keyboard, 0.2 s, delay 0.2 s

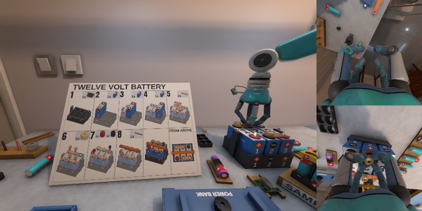R 347 159 373, 0 100 -1, 84 0 -54, 17, tips 0 -15 122, 15 0 123, 0 15 123, -16 0 122. L -375 -4 58, 0 100 0, 95 0 -31, 31, tips 0 23 123, 23 0 123, 0 -22 123, -23 0 123. Base. Head -20 14. Camera 280, 0 25 97, 100 0 0

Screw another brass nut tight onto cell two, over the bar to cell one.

R> q5 x1 thumb 0 -7 3 index 12 0 5 middle -1 12 5 ring -10 0 4
